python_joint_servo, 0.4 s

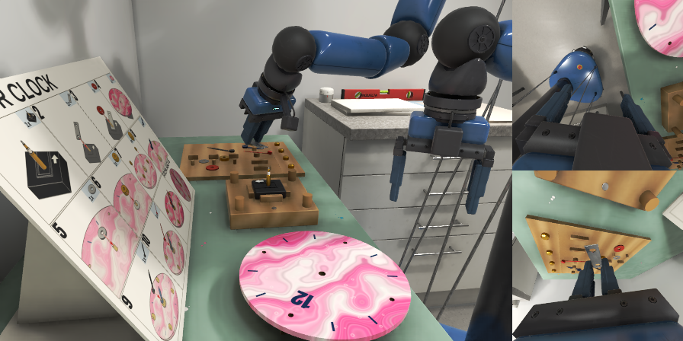R joints -33 18 77 -35 -96 88, 537 -72 948, 29 -49 -82, 86 51 0, 17. L joints -2 -25 126 0 -102 66, 280 209 931, 0 0 -100, 90 -43 0, 94. Torso joints 807. Base. Camera 574 682 1157, -6 -93 -36, -100 6 1
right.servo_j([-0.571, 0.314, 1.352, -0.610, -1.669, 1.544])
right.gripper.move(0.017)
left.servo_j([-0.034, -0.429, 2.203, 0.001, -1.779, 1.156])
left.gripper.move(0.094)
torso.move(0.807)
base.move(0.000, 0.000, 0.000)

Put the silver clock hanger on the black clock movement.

right.servo_j([-0.647, 0.217, 1.540, -0.512, -1.424, 0.997])
right.gripper.move(0.007)
